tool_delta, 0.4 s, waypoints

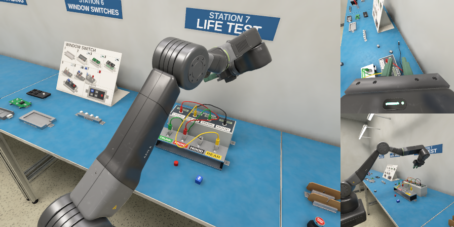R 181 373 809, -59 62 52, 66 0 75, 26. Base. Camera 1498, 2 57 82, 100 -4 0

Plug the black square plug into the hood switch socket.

R557507632498498502500 B500500500
